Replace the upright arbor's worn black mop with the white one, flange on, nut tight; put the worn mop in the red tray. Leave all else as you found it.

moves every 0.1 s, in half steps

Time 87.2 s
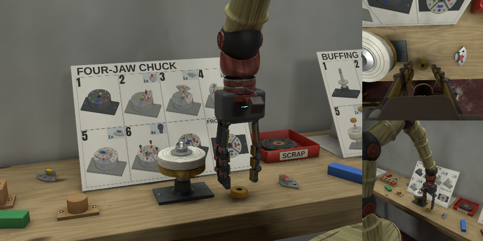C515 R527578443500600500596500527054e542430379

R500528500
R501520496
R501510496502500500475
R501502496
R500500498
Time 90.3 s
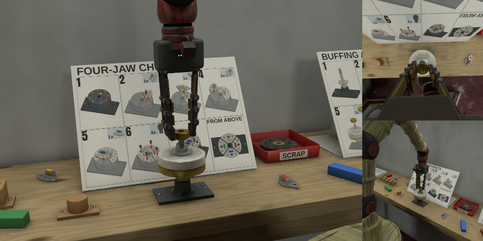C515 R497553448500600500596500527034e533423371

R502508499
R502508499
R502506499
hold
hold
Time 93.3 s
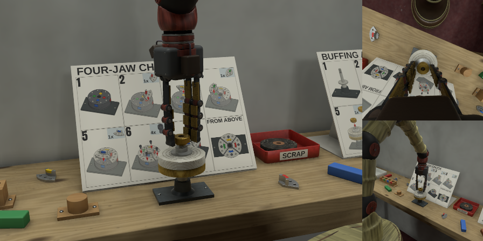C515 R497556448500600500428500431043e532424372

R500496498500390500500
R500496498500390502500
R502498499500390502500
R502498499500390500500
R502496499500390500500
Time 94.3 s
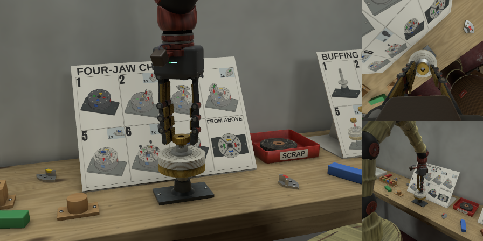C515 R497556447500600500596500472043e532424372

R502496499500390502500
R502496499500390502500
R502496499500390500500
R502498499500390500500
R500498498500390500500
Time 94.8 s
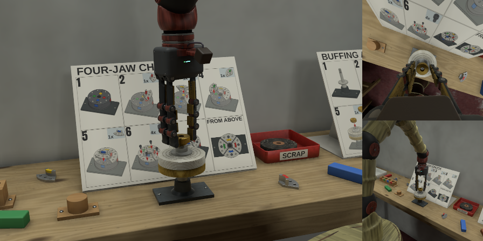C515 R497556447500600500573500569043e532424372

R500498498500390500500
R502496499500390502500
R502496499500390502500
R502496499500390500500
R500498498500390500500
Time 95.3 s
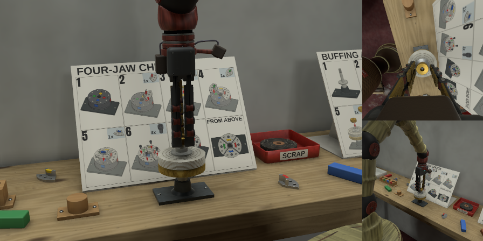C515 R497556447500600500487500599043e532424372

R500498498500390500500
R502496499500390500500
R502496499500390502500
R502496499500390502500
R502498499500390500500
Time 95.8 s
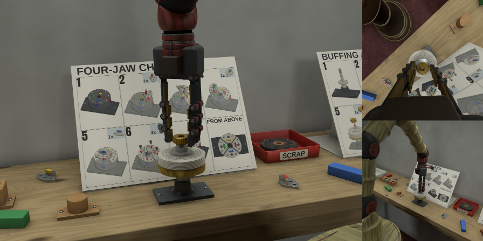C515 R497556447500600500408500539043e532424372

R500498498500396500481
R500496498500432500500
R500496498500472502500
R502496499
R502498499500500500500
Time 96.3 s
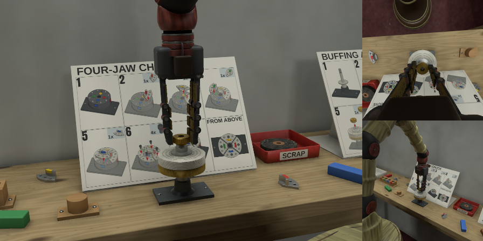C515 R497556447500600500403500477035e532424372

hold
hold
hold
hold
R502496499500546500500
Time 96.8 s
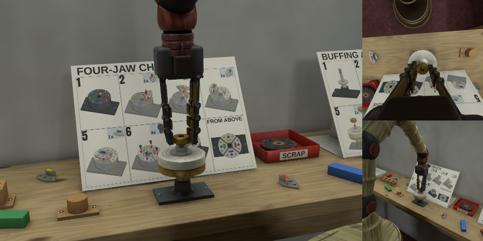C515 R497556447500600500403500477034e532424372

R502496499500592500500
R502496499500610500500
R502496499500610498500
R500496498500610498500
R500496498500610498500
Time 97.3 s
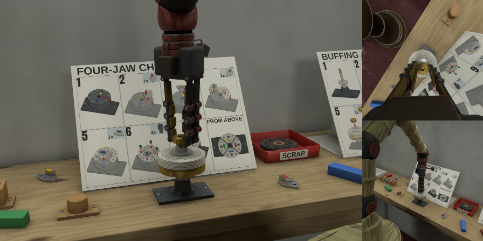C515 R497556447500600500419500559034e532424372

R500496498500610500500
R500498498500610500500
R500498498500610500500
R500496498500610500500
R500496498500610500500
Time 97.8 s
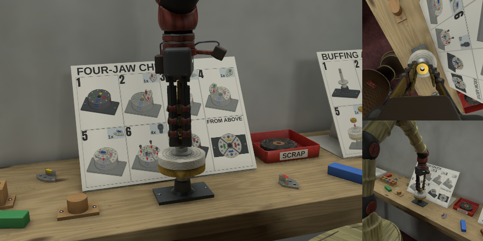C515 R497556447500600500521500598034e532424372

R500496500500612498500
R500496500500612498500
R500496500502610500500
R500496500502610500500
R500496500502610499500
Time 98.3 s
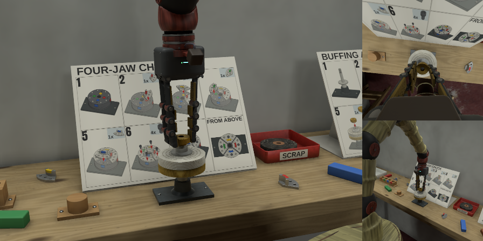C515 R497557447500600499595500531034e532424372

R500496500502610499500
R500496500502610499500
R500496500500610498500
R500496500500610498500
R500496500500610498500
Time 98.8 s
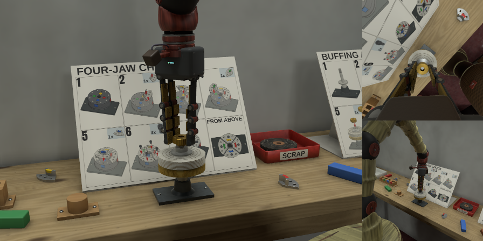C515 R497557447500600500575500433034e532424372

R502496500500610498500
R502496500500610498500
R502496500500610498500
R502496500500612500500
R502496500500612500500
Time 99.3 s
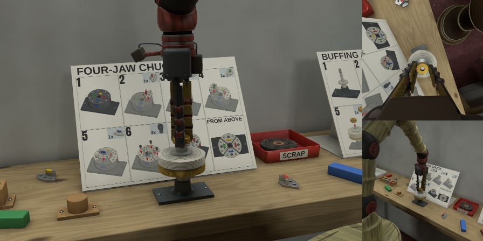C515 R497557447500600500479500402034e532424372

R502496500500610498500
R502496500500602498510
R502496500500568500509
R502496499502528500500
hold
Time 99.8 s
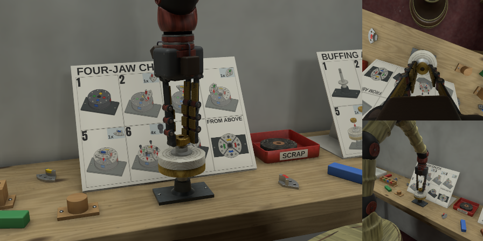C515 R497557447500600500419500441034e532424372

R502496499500500500500
hold
R502498499
hold
hold
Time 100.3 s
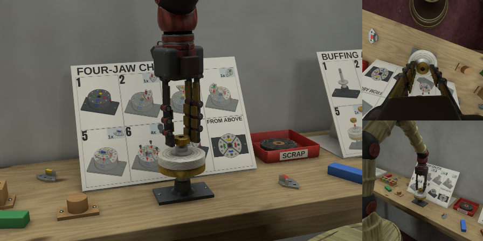C515 R497557447500600500419500441043e532424372

R502496499500454500500
R502496499500408500500
R500498498500392500500
R500498498500390500500
R502498499500390502500
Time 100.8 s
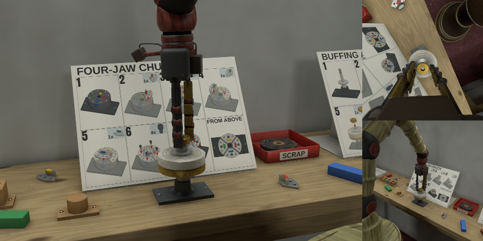C515 R497557447500600500482500402043e532424372

R502496499500390502500
R502496499500390500500
R502496499500390500500
R500498498500390500500
R502498499500390500500
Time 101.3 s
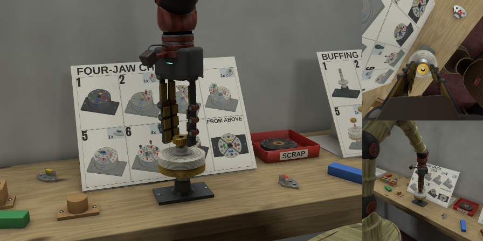C515 R497557447500600500582500443043e532424372

R502496499500390500500
R502496499498390500500
R502496499498390500500
R500498498500390502500
R500498498500390502500
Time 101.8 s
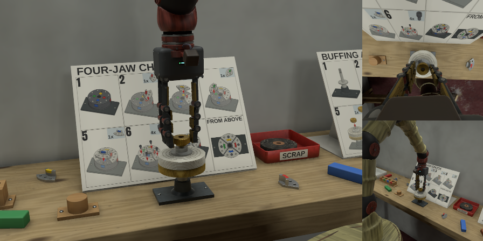C515 R497557447500600500594500533043e532424372

R502496499500390500500
R502496499500390500500
R502496499500390500500
R502498499500390500500
R500498498500390502500
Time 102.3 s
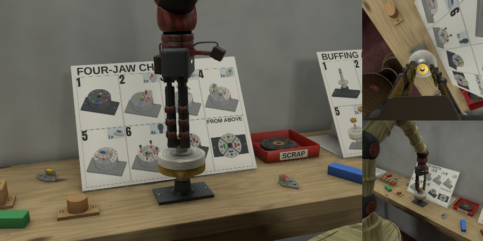C515 R497557447500600500508500600043e532424372

R500498498500390502500
R502496499500390500500
R502496499500390500500
R502496500500390502500
R502498499500390502500
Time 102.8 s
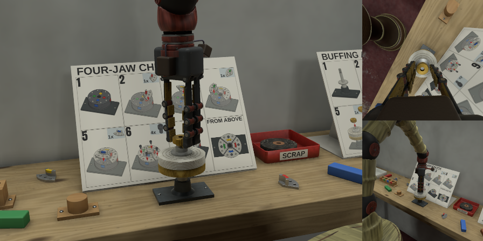C515 R497557447500600500424500565043e532424372

R502496499500390500500
R500496498500390500500
R500496498500398502481
R502498499500434502500
R502498499500472500500
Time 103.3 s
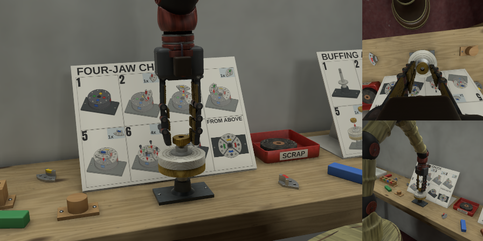C515 R497557447500600500402500480043e532424372

R502496499500492500500
hold
hold
hold
hold
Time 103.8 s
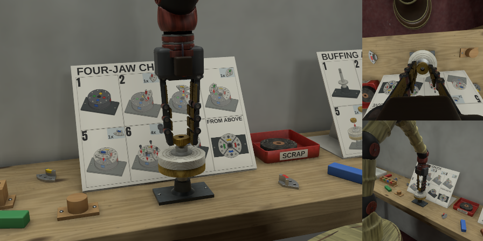C515 R497557447500600500403500477034e532424372

R502496499502546500500
R502496499502594500500
R500496498500610500500
R500496498500610500500
R500496498500610500500
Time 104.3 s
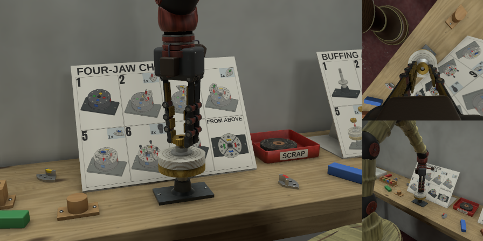C515 R497557447500600500419500559034e532424372

R500496498500610500500
R500496498500610500500
R500496498500610500500
R500496500500610500500
R500496500500610500500
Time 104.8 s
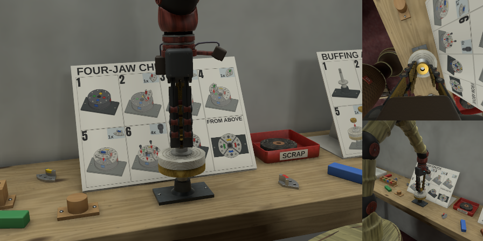C515 R497557447500600500511500599034e532424372

R500496500500610500500
R500496500500610500500
R500496500500610500500
R500496500500610500500
R500496500500612500500
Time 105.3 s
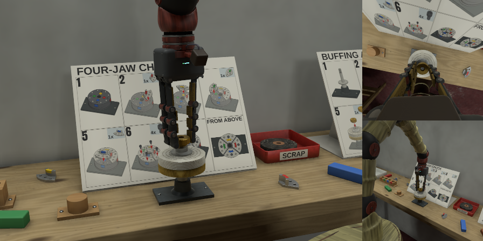C515 R497557447500600499591500541034e532424372

R500496500502612499500
R500496500502610499500
R500496500500610498500
R500496500500610498500
R500496500500610498500
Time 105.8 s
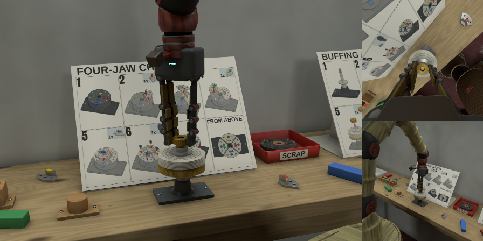C515 R497557447500600500587500450034e532424372

R502496500500610498500
R502496500500610498500
R502496500500610498500
R502496500500610498500
R502496500500610498500
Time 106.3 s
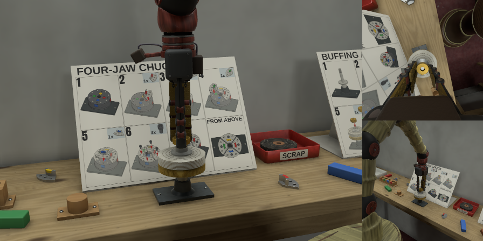C515 R497557447500600500490500401034e532424372

R502496500500610498500
R502496500500610500500
R502496500500604500510
R502496500500568498509
R502496499500528500500
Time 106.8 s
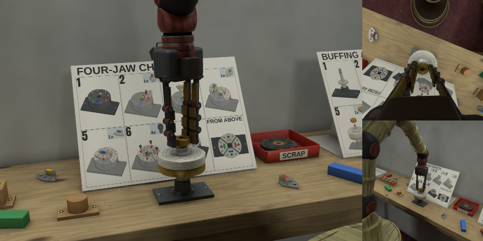C515 R497557447500600500420500440037e532424372

R502496499500508500500
hold
hold
hold
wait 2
R500496498500456500500
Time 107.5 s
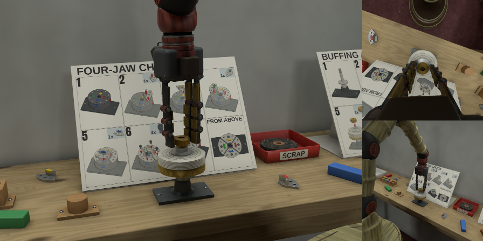C515 R497557447500600500419500442043e532424372

R500496498500412500500
R502496499500398502500
R502498499500398502500
R502498499500398500500
R502496499500396500500
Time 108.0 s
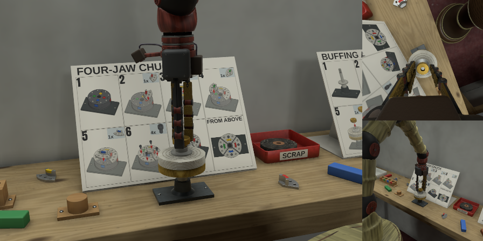C515 R497557447500600500496500400043e532424372

R502496499500396502500
R502496499500398502500
R502498499500398500500
R500498498500398500500
R500498498500398500500
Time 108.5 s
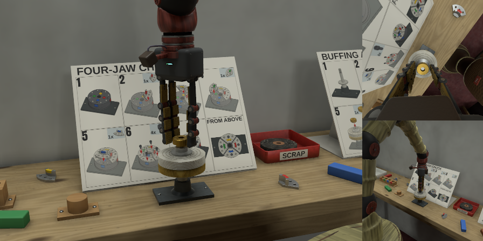C515 R497557447500600500581500441043e532424372

R502496499500396500500
R502496499500396500500
R502496499500398502500
R502498499500398502500
R502498499500398500500
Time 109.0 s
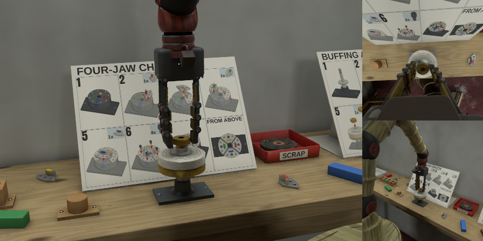C515 R497557447500600500594500534043e532424372

R502496499500396500500
R500496500500396500500
R500496500500398500500
R502498499500398500500
R502498499500398500500
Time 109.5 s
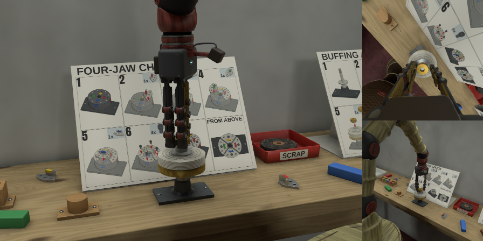C515 R497557447500600500524500597043e532424372

R502496499500398500500
R500496498500396500500
R500496498500396502500
R502498499500398502500
R502498499500398500500
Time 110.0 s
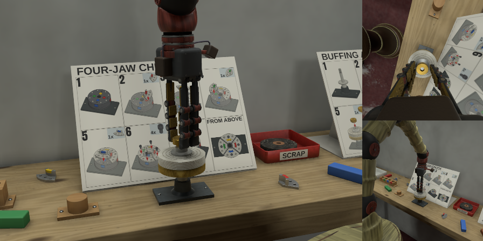C515 R497557447500600500433500574043e532424372

R502498499500398500500
R500496498500398500500
R502496499500396500500
R502496499500404502481
R502496499500438502500
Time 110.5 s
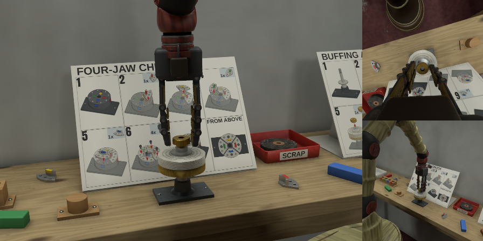C515 R497557447501600500400501496043e532424372

R502496499500474500500
R500498498500492500500
R500498498
hold
hold
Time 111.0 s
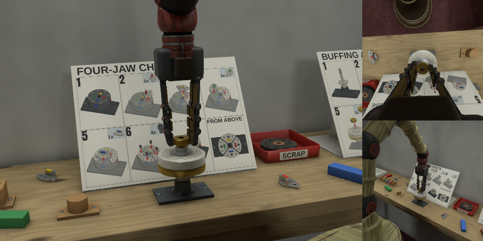C515 R497557447500600500403500476034e532424372

hold
hold
R500498498500544500500
R500498498500588500500
R500498498500602500500
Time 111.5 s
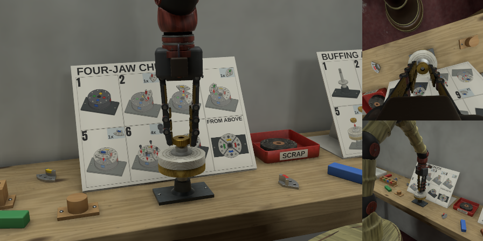C515 R497557447500600500400500508034e532424372

R500498498500604500500
R500498498500604498500
R500498498500604498500
R500498498500604498500
R500498498500604500500
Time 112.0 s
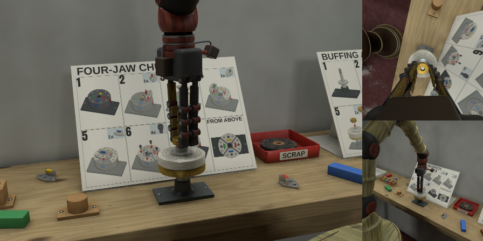C515 R497557447500600500451500587034e532424372

R500498500500604500500
R500498500500604500500
R500498500500602500500
R500498500500602500500
R500498500500604500500
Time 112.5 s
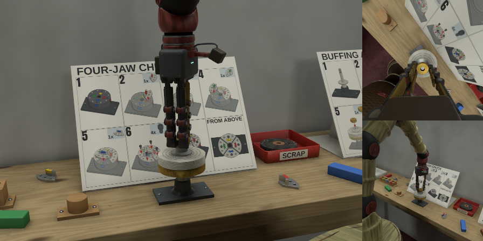C515 R497557447500600500544500590034e532424372

R500498500500604498500
R500498500500602498500
R500498500502602499500
R500498500502604499500
R500498500502604499500
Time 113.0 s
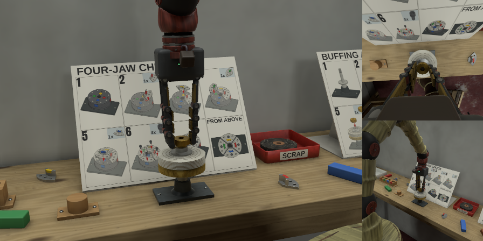C515 R497557447500600499599500513034e532424372

R502498500502604499500
R502498500500604498500
R502498500500602498500
R502498500500602498500
R502498500500602498500
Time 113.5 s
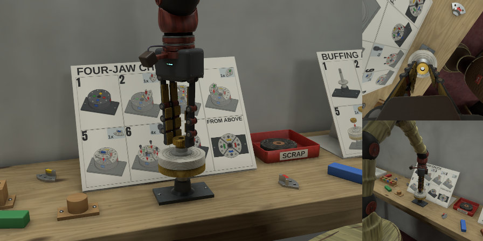C515 R497557447499600500566500425034e532424372

R502498500500604498500
R502498500500604498500
R502498500500602498500
R502498500500602500500
R502498500500604500500
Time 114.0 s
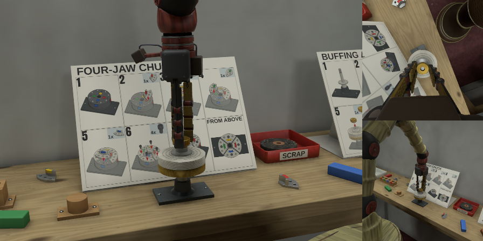C515 R497557447500600500475500403034e532424372

R502498499500604500500
R502498499500596500510
R502498499500562500509
R502498499500526500500
R502498499500508500500
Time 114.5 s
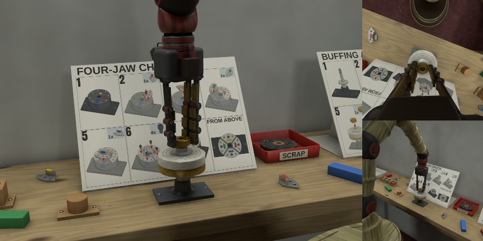C515 R497557447500600500420500440034e532424372

hold
hold
hold
hold
hold
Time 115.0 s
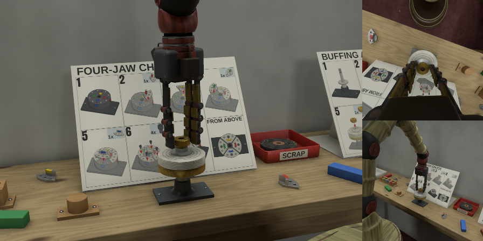C515 R497558447500600500419500441043e532424372

R500496498500454500500
R500496498500406500500
R502496499500390500500
R502498499500390500500
R502498499500390502500
